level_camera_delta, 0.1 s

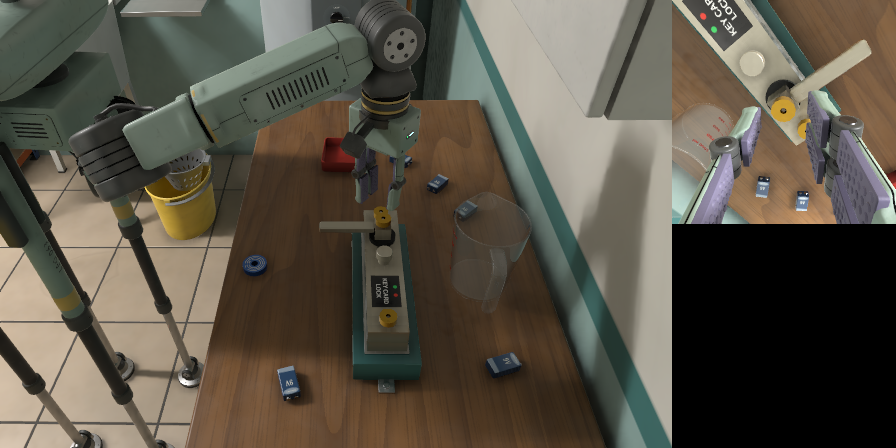R 59 499 606, 0 100 0, -79 0 61, 36. Base. Camera 702, -1 68 73, 100 2 0

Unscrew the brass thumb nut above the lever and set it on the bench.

R505511507499501500500
